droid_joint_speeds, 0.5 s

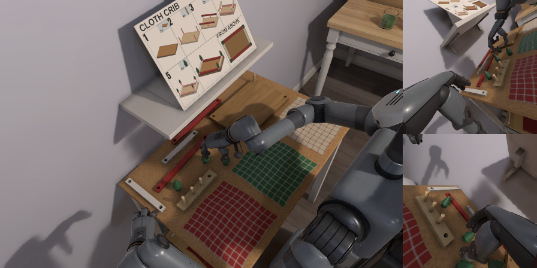R joints 62 21 -59 105 32 -84 58, 547 129 108, 5 2 -100, 90 43 5, 44, tips 17 17 123, 26 77 124, 6 77 124, -13 40 67. L joints 8 43 41 106 80 -99 -35, 483 487 147, 20 -16 -97, -78 57 -26, 96, tips 17 13 122, 29 -106 123, 6 -107 125, -18 -107 121. Torso joints 555. Base. Camera 65 584 1058, 49 -41 -77, -72 -69 -9

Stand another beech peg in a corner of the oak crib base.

[0.21, -0.45, -0.12, -0.54, -0.01, 0.15, 0.01, 0.55, 0.000, 0.000, 0.000, 0.000, 0.000, 0.000, 0.000, 0.000, 0.000, 0.000, 0.000, 0.000, 0.00, 0.00, 0.00, 0.01, 0.00, 0.00, 0.00, 0.00, 0.000, 0.000, 0.000, 0.000, 0.000, 0.000, 0.000, 0.000, 0.000, 0.000, 0.000, 0.000, 0.001, 0.000, 0.000, 0.000]
